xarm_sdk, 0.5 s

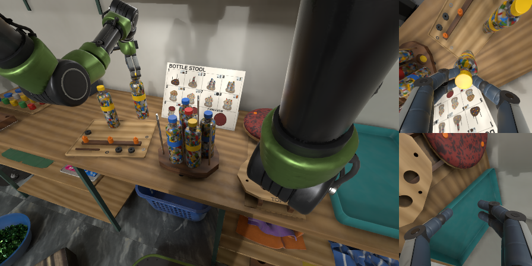R 530 -482 217, 52 -30 -80, 69 -40 60, 45, tips 0 -32 146, 12 30 147, -12 30 147. L 642 282 291, -1 -2 -100, 69 72 -2, 20, tips 0 18 143, 12 -18 146, -12 -20 146. Base. Camera -35 -180 604, 74 18 -64, 24 -97 0
right.set_servo_cartesian([530.5, -482.1, 217.1, 142.9, 0.0, 60.2])
right.set_gripper_position(306)
right.move_thumb(0.0, -32.0, 145.6)
right.move_index(11.5, 30.5, 146.5)
right.move_middle(-11.5, 30.5, 146.5)
left.set_servo_cartesian([642.0, 282.1, 290.8, -178.8, 0.0, 136.2])
left.set_gripper_position(134)
left.move_thumb(0.0, 17.9, 143.1)
left.move_index(11.5, -18.1, 145.7)
left.move_middle(-11.5, -20.2, 146.2)
base.move(0.0, 0.0, 0.0)

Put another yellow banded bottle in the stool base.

right.set_gripper_position(308)
right.move_thumb(0.0, -31.7, 145.6)
right.move_index(11.5, 30.9, 146.6)
right.move_middle(-11.5, 30.9, 146.6)
left.set_servo_cartesian([639.2, 180.0, 292.0, -178.7, 0.4, 125.7])
left.set_gripper_position(36)
left.move_thumb(0.0, -10.2, 129.0)
left.move_index(11.5, 5.8, 135.7)
left.move_middle(-11.5, 6.8, 134.1)
